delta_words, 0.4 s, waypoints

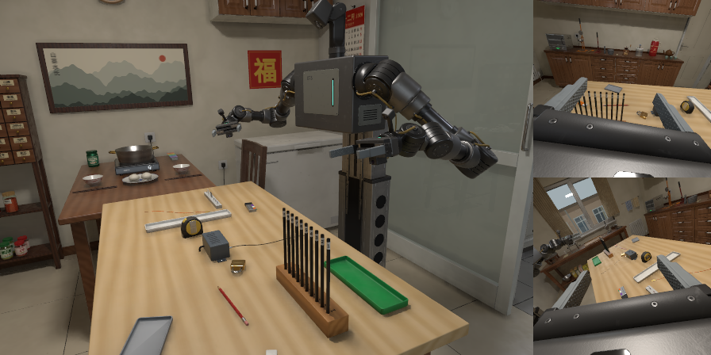R -203 207 1617, 1 7 -100, -99 16 0, 110. L 199 178 855, -91 7 -40, -39 15 91, 110. Base. Camera 1309, -1 26 96, 100 4 0

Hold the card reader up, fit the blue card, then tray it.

R right 1 up 1 away 1 L right 0 B471503367
